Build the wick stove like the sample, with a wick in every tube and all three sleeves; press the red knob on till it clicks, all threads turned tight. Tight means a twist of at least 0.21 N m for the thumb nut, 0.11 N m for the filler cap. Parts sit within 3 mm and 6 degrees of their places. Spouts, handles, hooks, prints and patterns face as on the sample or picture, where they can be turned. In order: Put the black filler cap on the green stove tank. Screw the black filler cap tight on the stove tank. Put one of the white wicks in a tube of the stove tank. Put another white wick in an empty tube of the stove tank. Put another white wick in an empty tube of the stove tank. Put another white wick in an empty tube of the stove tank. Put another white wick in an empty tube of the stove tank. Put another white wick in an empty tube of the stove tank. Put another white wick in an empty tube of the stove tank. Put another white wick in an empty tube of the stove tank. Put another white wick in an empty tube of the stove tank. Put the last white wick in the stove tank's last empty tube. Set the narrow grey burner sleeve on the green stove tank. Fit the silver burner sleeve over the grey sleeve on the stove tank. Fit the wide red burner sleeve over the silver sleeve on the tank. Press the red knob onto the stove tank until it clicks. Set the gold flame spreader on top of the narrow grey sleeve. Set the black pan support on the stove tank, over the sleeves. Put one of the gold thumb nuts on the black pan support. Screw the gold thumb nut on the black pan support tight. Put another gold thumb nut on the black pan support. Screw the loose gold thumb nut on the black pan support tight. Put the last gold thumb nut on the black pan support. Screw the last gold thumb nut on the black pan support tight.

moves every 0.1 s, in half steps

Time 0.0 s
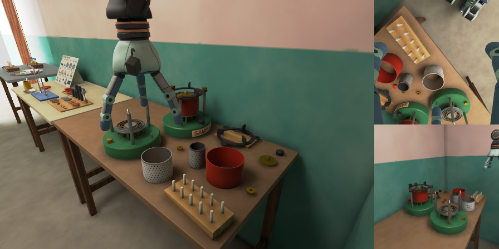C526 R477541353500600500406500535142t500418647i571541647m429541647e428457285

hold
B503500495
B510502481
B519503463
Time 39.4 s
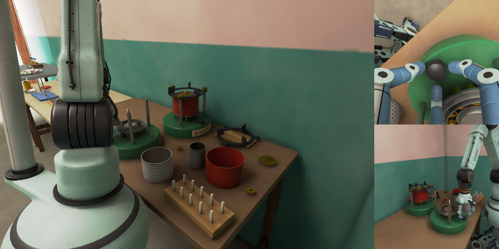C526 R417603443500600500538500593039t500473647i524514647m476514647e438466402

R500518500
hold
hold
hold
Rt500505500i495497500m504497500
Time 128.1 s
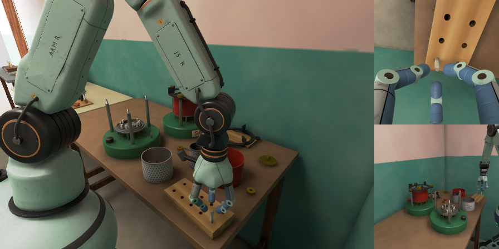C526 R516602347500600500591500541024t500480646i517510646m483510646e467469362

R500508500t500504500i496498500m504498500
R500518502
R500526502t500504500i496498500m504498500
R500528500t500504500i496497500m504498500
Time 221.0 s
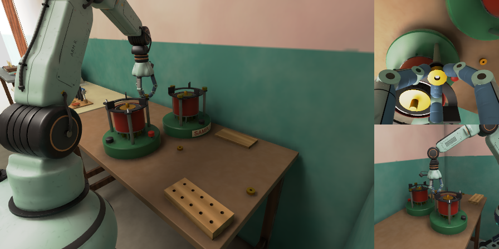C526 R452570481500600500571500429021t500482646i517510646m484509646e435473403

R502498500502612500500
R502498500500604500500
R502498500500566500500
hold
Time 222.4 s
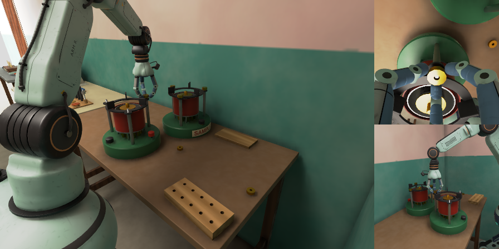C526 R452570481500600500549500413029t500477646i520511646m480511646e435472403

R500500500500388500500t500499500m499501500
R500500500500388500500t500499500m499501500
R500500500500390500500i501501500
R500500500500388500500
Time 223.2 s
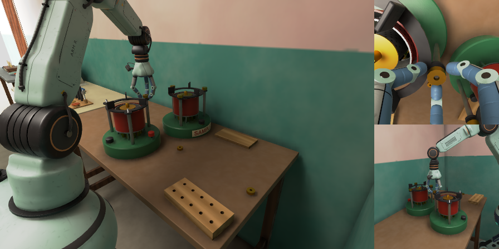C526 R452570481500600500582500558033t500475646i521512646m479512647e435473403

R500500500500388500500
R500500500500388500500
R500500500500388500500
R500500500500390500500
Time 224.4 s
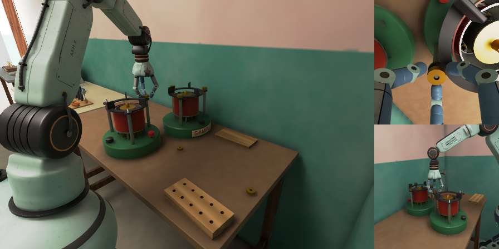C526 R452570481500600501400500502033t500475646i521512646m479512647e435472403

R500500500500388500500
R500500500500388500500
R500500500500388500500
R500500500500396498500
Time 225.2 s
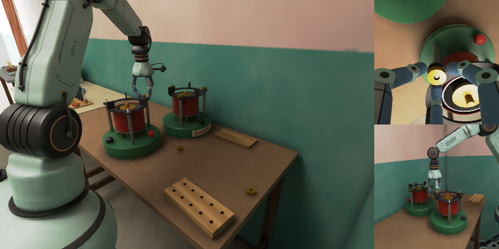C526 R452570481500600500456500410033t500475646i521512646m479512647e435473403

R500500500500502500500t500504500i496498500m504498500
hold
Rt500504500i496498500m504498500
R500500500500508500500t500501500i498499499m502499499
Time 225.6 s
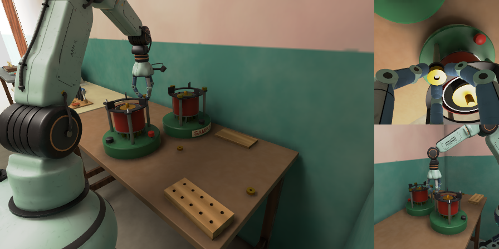C526 R452570481500600500456500410026t500479646i518511647m482510647e435473403

R500500500500546500500t500504498i493496497m507496497
R500500500500588500500t500508496i488493494m512493494
R500500500500606500500t500510495i487492493m514491492
R500500502500612500500t500510496i487492493m513490492
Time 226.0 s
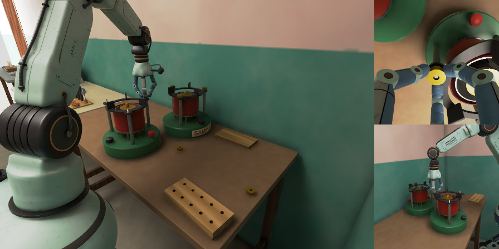C526 R452570481500600500416500446022t500481645i516509645m485511646e435473403

R500500500500614500500t500510496i486492493m513490492
R502498500500612500500
R502500500500612500500
R502500500500612500500
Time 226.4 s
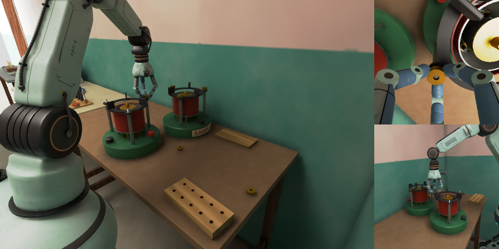C526 R452570481500600500404500527021t500481645i516509645m485510645e435473403

R500500500500612500500
R500500500500612500500
R500498500500610500500
R500500500502612500500
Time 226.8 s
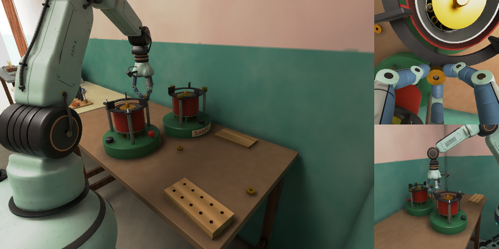C526 R452570481500600500446500584021t500481646i516509645m485510646e435473403

R500500498502614500500
R500498498500614500500
R500500500500610502500
R500500500500610502500t500511495i487492493m512489492
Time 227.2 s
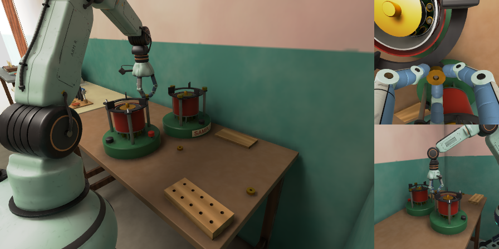C526 R453570482500600500537499593021t500481646i515509645m485510646e435473403

R500498498500612500500
R498500498500614500500
R498500500500610500500
R498498500500612500500
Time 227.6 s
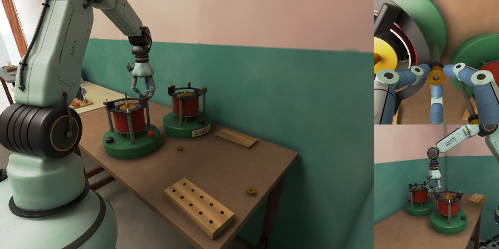C526 R453570481500600500589500545021t500481645i515510645m484510646e435473403

R498498500500612500500
R498500500500612500500
R498500500500612500500
R498498500500612500500
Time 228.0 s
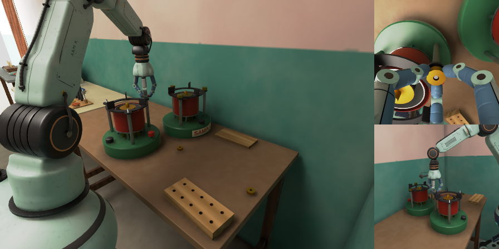C526 R453570481500600500589500454021t500481645i515510645m484510646e436473403

R498498500502612500500
R498500502502612500500
R498498502500612500500
R498498502500606500500
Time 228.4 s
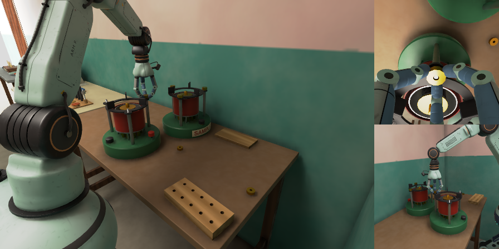C526 R453570481500600501536501407021t500481645i515510645m484510646e435473403

R498500502500566500500
hold
R500498502500504500500
hold
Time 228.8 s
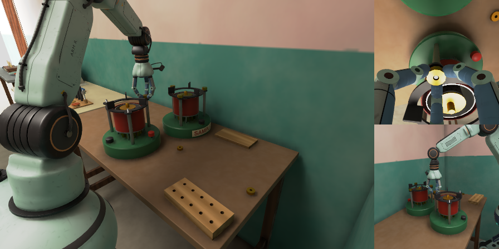C526 R453570481500600500496500400021t500481646i515510645m484510645e435472403

hold
R500498502500498500500t500508497i491493495m510492495
R500498502500490500500t500503499i497498499m503497499
R500500502500450500500t500499500i501501500m499500500
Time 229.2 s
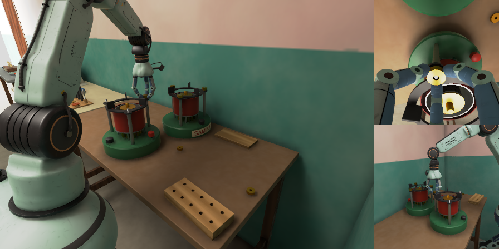C526 R453570481500600500499500400022t500481646i515510646m484510646e435473403

R500500502500410500500t500497500i503501500m498501500
R498500502500392500500
R500500500500388500500
R500500500500388500500
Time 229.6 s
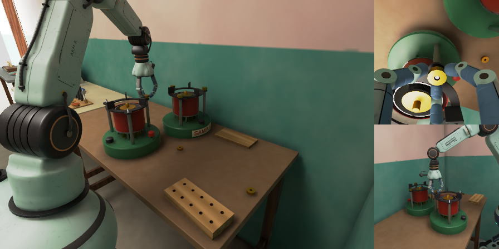C526 R452570481500600500566500425027t500478646i518511646m481511646e435473403

R500500500500388500500
R500500500500388500500
R500500500500388500500i500501500m500501500
R500500500500388500500i501501500m499501500
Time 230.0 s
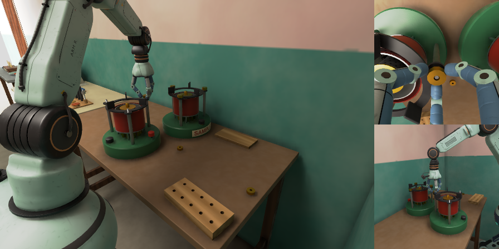C526 R452570481500600501600500510028t500478646i518511646m481511646e435473403

R500500500500390500500
R500500500500388500500t500499500
R500500500500388500500i502500500m499500500
R500500500500388500500t500498501i502500501
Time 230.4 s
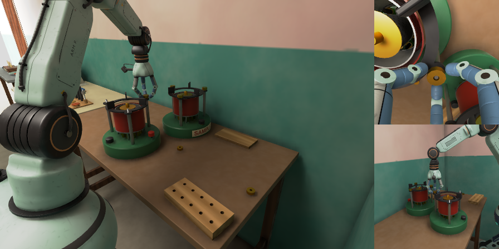C526 R452570481500600501559499581030t500477646i520512646m480512646e435472403

R500500500500388500500m499501501
R500500500500390500500
R500500500500390498500
R500500500500390498500m499500500
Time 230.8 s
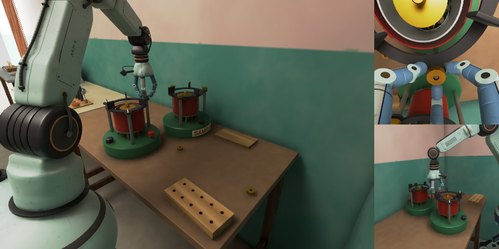C526 R452570481500600501491499600033t500475647i521512647m479513647e435472403

R500500500500388500500
R500500500498388500500
R502500500500388500500
R500500500500388500500
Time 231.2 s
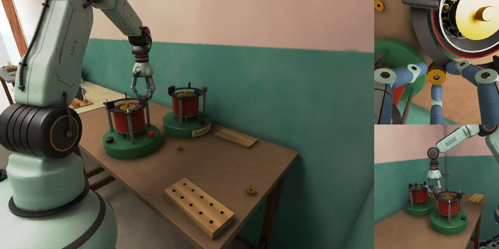C526 R453570481500600501414499551033t500475647i521512647m479512647e435473403

R500500500500388498500
R500500500500388498500
R500500500500388500500
R500500500500388500500
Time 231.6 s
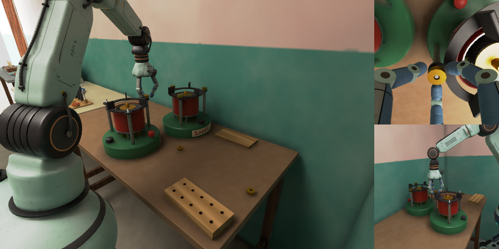C526 R452570481500600501402500481033t500475647i521512647m479512647e435473403

R500500500500388500500
R500500500500388500500
R500500500500396500500
R500500500500436500500
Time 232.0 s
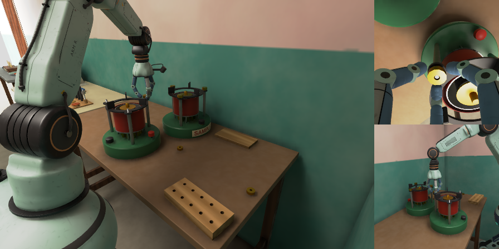C526 R452570481500600500452500412033t500475647i521512647m479512647e435473403

R500500500500476500500
hold
hold
Rt500505500i495497500m505497500
R500500500500502500500
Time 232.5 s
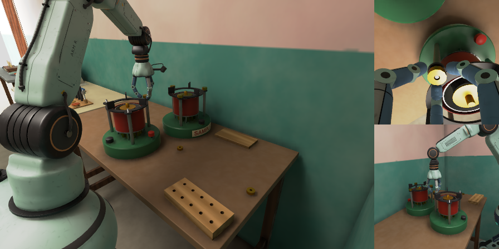C526 R452570481500600500456500410031t500476647i520512647m479512647e435473403

Rt500503500i498499500m503499500
R500500500500508500500t500504498i495497497m505497497
R500500500500546500500t500507497i490494495m509495495
R500500500500586500500t500507497i489494495m509494495
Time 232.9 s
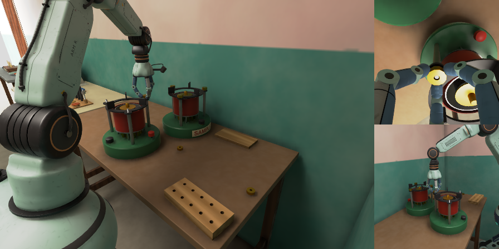C526 R452570481500600500443500418023t500481646i518509646m484510646e435473403

R500500500500606500500t500507497i488495495m510493495
R500500500500612500500t500508496i487494494m511492494
R500498500500612500500t500510496i485494493m513492494
R500498500500612500500t500511495i484493492m514491492
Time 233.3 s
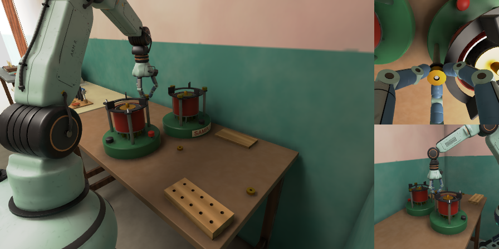C526 R453570481500600501401500485022t500481646i517509646m484510646e435473403

R500500500500612500500
R500500500500614500500
R500498500500612500500i484493492
R500498500500610500500
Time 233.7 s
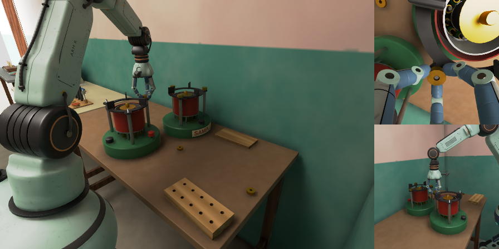C526 R452570481500600501417500555021t500482646i517509646m484510646e435473403

R500498500500612500500
R500500500500612500500
R500500500500612502500
R500498500502612502500
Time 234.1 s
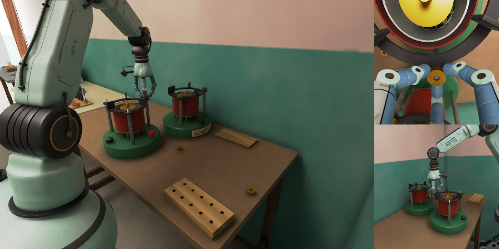C526 R452571481500600500495500600021t500482646i517509646m484510646e435473403

R500498500500612500500
R500498500500610500500
R500500500500612500500
R500498500500612500500
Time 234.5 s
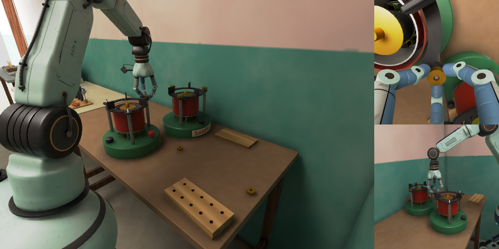C526 R452571481500600500571500571021t500482646i517509646m484510646e435473403

R500498500500614500500
R500498500500610500500
R500498500500612500500
R500500500500614500500i483494492m513490492
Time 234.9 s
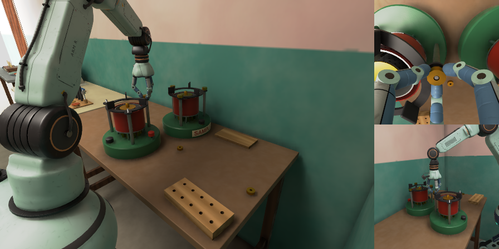C526 R452571481500600500600500494021t500482646i517509646m484510646e435473403

R500498500502612500500
R500498500502612500500
R500498500500612500500
R500498500500612500500
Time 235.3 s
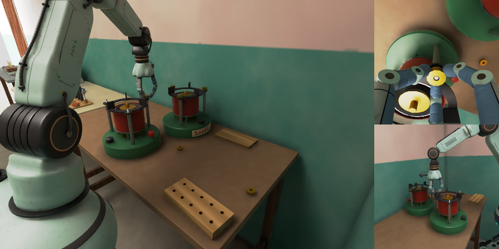C526 R453571481500600501563500422021t500482646i516510646m483509646e435473403

R498498500500612500500
R498498500500604500500
R498498500500566500500
R498498500500524500500i485492492m515492492
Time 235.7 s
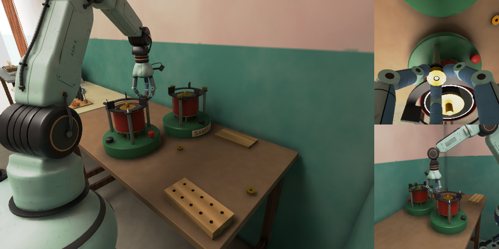C526 R453571481500600501498501400022t500482646i516510646m483509646e435473403

hold
hold
Rt500508496i488494494m511493494
R498498500500490500500t500503499i496498498m504498498
R498498500500452500500t500499500i501501500m499500500
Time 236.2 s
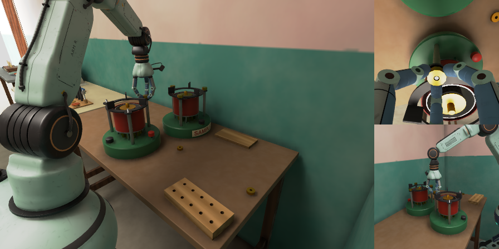C526 R453571481500600501499501400022t500481646i517510646m483509646e435473403

R500498500500412500500t500497500i503502500m497502500
R500500500500394500500t500497500
R500500500500390500500
R500500500500388500500
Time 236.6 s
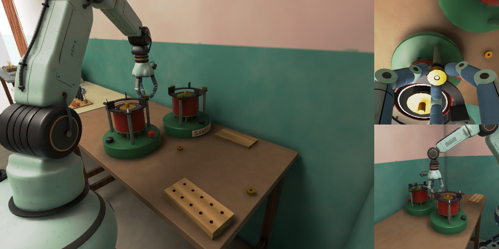C526 R452570481500600501557500418028t500478646i519512646m480511646e435473403

R500500500500388500500t500499500i501500500
R500500500500388500500t500499500i501500500m499501500
R500500500500390500500t500498500
R500502500500388500500i501501500
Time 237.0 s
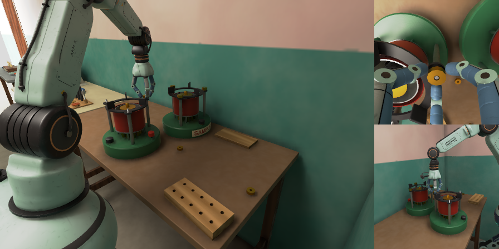C526 R452570481500600501599500488030t500477646i520512646m480511646e435473403

R500502500500390500500m499501501
R500500500500390500500
R500500500500390498500
R500500500500390498500t500500501
